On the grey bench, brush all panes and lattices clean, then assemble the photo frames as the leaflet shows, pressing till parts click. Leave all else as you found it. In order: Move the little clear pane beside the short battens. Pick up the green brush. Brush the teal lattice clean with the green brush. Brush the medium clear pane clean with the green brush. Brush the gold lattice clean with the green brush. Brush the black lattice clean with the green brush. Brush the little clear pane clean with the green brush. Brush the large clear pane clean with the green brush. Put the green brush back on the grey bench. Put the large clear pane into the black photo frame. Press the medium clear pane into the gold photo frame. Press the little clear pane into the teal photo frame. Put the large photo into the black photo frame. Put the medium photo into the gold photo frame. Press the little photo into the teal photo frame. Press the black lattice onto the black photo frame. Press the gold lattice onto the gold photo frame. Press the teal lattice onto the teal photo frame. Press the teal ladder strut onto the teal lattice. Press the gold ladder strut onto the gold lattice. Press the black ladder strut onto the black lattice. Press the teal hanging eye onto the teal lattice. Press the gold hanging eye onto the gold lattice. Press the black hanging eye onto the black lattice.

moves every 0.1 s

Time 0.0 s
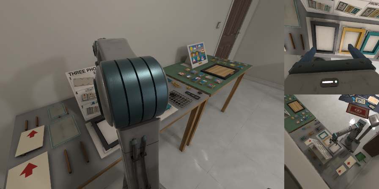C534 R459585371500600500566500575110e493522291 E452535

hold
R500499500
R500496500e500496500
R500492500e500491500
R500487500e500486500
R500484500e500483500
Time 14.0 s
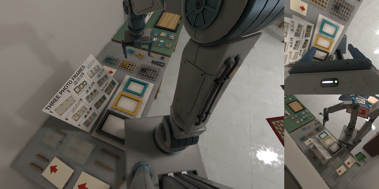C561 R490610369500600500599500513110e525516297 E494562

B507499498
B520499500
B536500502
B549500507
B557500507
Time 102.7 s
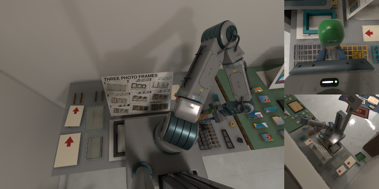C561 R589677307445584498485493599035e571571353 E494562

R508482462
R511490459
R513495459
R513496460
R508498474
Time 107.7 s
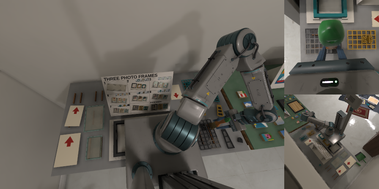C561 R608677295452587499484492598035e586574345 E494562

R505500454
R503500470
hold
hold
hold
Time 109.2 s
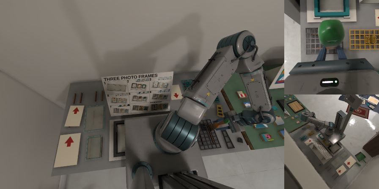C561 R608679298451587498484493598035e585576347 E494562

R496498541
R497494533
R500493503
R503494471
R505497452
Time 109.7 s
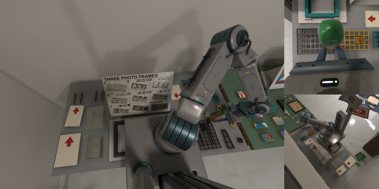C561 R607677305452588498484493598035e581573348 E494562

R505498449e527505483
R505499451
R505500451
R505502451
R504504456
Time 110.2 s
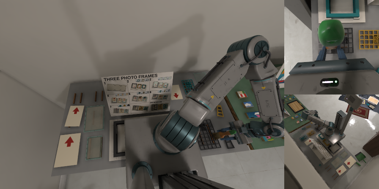C561 R610677279452588499484492598035e595576338 E494562

R501506485
R498507517
R496505538
R495502542
R496501542
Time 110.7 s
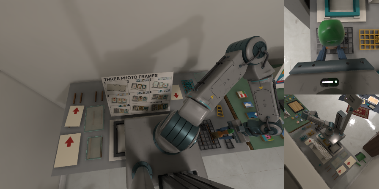C561 R609680285452587498484493598035e592577341 E494562

R496501542
R496501543e475498519
R496500543
R496497541
R496493534
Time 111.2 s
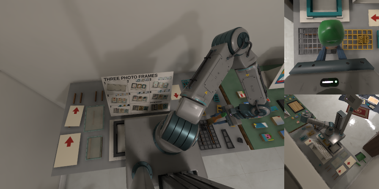C561 R607679306452587498484493598035e580575350 E494562

R499484508
R500478480
R490482461500500502500
R477491454499500505500
R470495454499500506500
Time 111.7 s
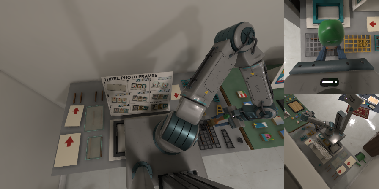C561 R604672300450587498484492598035e580569347 E494562

R471496457499500506500
R481497472499500504500
R492499489
hold
R501500500
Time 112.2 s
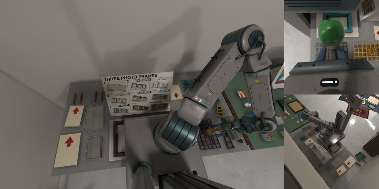C561 R595671285445583498485492599035e585569343 E494562

hold
hold
hold
R500500501
R499498504500498500500
R498495510501496500500
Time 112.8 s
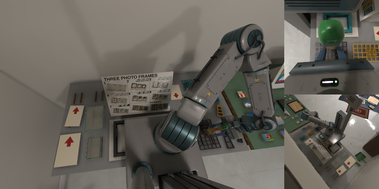C561 R594670286445583497483492598035e584569343 E494562

R496492517501494500500
R493489524502491501500
R490486530502489501500e468479508
R486483534502486501500e461473505
R482480537503484501500e455469503
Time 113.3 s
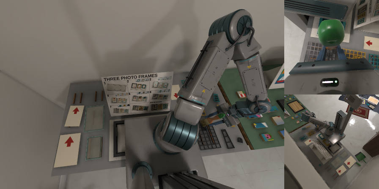C561 R589663301445583489464489593035e570560347 E494562

R478478539503482502500e451468499
R474476540503480502500e449467494
R470474538503478502500e448466488
R466473535503477503500e449465481
R463473532503476503500e453467475
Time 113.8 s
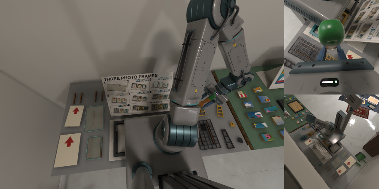C561 R574650320450582473432483572035e544542343 E494562

R462473528503476503500e458469471
R462474523503476504500e464471468
R463475517502477504500e471476467
R466477513501478504500e477479468
R469479510501480503500e482482470
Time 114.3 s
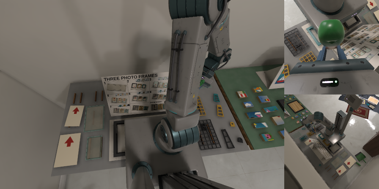C561 R556637329461581457410476537035e526528326 E494562

R473482507501483503500e487486474
R479485504501486503500e491489479
R485490502500489502500e495493485
R491494501500493501500e497496491
R496497501
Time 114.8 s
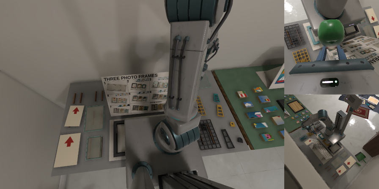C561 R547631331468581450405473518035e521523316 E494562

hold
R500500500
hold
R499500500
R483502499503494500500
R459506498507486500500
R442508496510480500500
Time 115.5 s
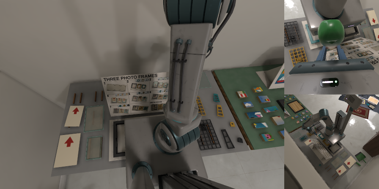C561 R539633330472583451404473508035e519521310 E494562

R439509494511478500500
R441510493510477500500
R441510490509477500500
R441511488508477499500
R442512485507477499500
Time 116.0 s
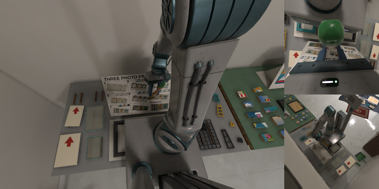C561 R512637326490590457408475469035e516516295 E494562

R443513483506476498500
R444514481504476498500
R445515478503475498500
R446516476502475497500
R447516473502475497500
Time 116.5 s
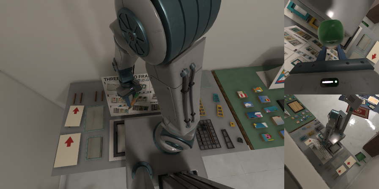C561 R481645315514593466433484428035e502519292 E494562

R448517471501476497500
R451518469499476496500
R453518467498476495500
R454519465497477495500
R456519463496477495500
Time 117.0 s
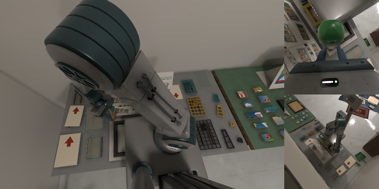C561 R456654298534591476468487406035e479529286 E494562

R458520462495478494500
R459520460495478494500
R461520459494479494500
R464519459494481494500
R470518464494484494500
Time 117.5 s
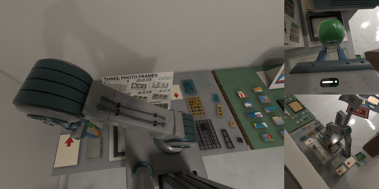C561 R435664278552584484503479402035e459546278 E494562

R475515469494486495500
R484510480496491497500
R494504491
hold
hold
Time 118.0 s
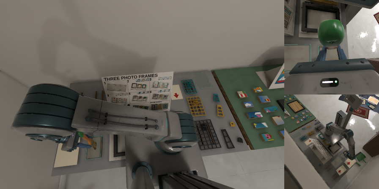C561 R428669268558580487515473405035e452555274 E494562

hold
hold
hold
hold
hold
R495506520
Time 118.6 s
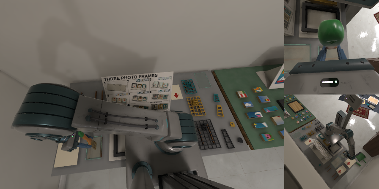C561 R428669269558580487515473405035e452555274 E494562

R492513537
R493519531
R497520510
R500518494
R501514492
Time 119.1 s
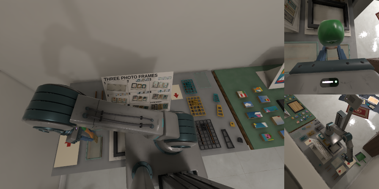C561 R426677278558580487515473405035e447563279 E494562

R501508495
hold
hold
hold
hold
R502501485
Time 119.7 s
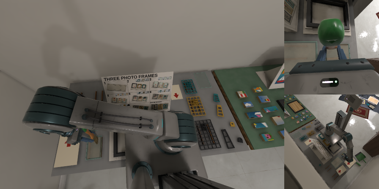C561 R426679276558580487515474405035e447564277 E494562

R503501470
R505501456
R506501450
R506501452e504498468
R505500463e504499471
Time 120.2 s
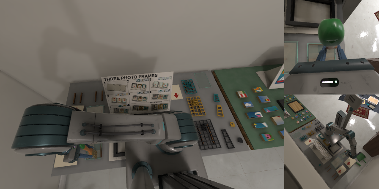C561 R428679255558580487515474405035e448562266 E494562

R502500490
R498501519
R496501542
R495501550
R495501547
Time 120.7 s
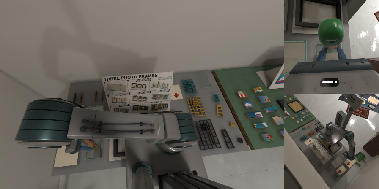C561 R427679269558580486515473405035e447563269 E494562

R496501536
R499501509
R503501481
R505501458
R506501449
